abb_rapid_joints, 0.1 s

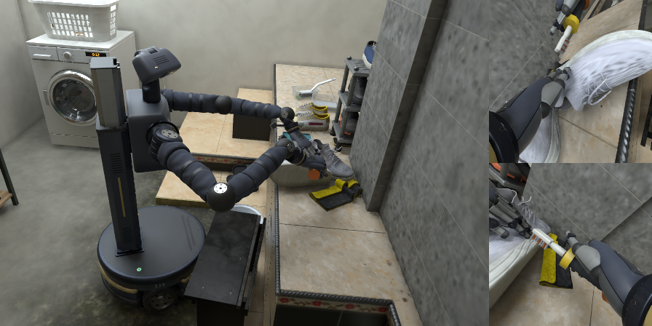R joints 71 68 -61 102 53 -59 44, 629 -375 779, 30 2 -95, 95 -10 30, 0, tips 65 96 78, 21 43 89, 5 39 83, -11 38 77, -29 42 68. L joints 86 -8 -78 36 102 -54 -30, 659 -169 721, 0 -16 -99, -39 91 -15, 30, tips 55 -104 75, 27 -144 96, 4 -153 101, -18 -145 98, -40 -123 85. Torso joints 401. Base. Camera -44 -1403 1564, 29 80 -53, 95 -30 6
T_ROB_R: MoveAbsJ [71.3,68.4,-60.9,102.4,52.7,-58.8,44.3], vmax, fine, tool0;
T_ROB_R: g_MoveTo 0.0;
T_ROB_R: Set_thumb [65.2,96.1,78.2];
T_ROB_R: Set_index [20.9,42.6,88.6];
T_ROB_R: Set_middle [5.1,38.5,83.5];
T_ROB_R: Set_ring [-11.2,38.3,77.4];
T_ROB_R: Set_little [-28.5,41.8,68.2];
T_ROB_L: MoveAbsJ [85.6,-8.0,-78.0,35.8,101.8,-54.3,-30.3], vmax, fine, tool0;
T_ROB_L: g_MoveTo 29.8;
T_ROB_L: Set_thumb [55.1,-103.7,74.6];
T_ROB_L: Set_index [27.1,-143.7,96.4];
T_ROB_L: Set_middle [4.3,-153.4,101.5];
T_ROB_L: Set_ring [-17.9,-145.1,97.6];
T_ROB_L: Set_little [-39.8,-122.7,85.0];
Set_torso [401.2];
Set_base [0.0,0.0,0.0];

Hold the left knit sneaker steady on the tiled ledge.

T_ROB_R: MoveAbsJ [76.1,55.6,-63.0,88.4,47.3,-71.3,45.2], vmax, fine, tool0;
T_ROB_R: Set_thumb [64.1,95.4,80.0];
T_ROB_R: Set_index [20.9,41.8,83.9];
T_ROB_R: Set_middle [5.2,38.9,79.6];
T_ROB_R: Set_ring [-11.2,38.5,74.6];
T_ROB_R: Set_little [-28.5,41.7,67.1];
T_ROB_L: MoveAbsJ [85.8,-9.7,-78.7,32.9,101.7,-56.3,-31.2], vmax, fine, tool0;
T_ROB_L: g_MoveTo 15.1;
T_ROB_L: Set_thumb [55.8,-103.8,74.7];
T_ROB_L: Set_index [26.8,-129.6,109.5];
T_ROB_L: Set_middle [4.1,-152.3,103.6];
T_ROB_L: Set_ring [-17.8,-145.2,97.5];
T_ROB_L: Set_little [-39.8,-122.7,84.9];
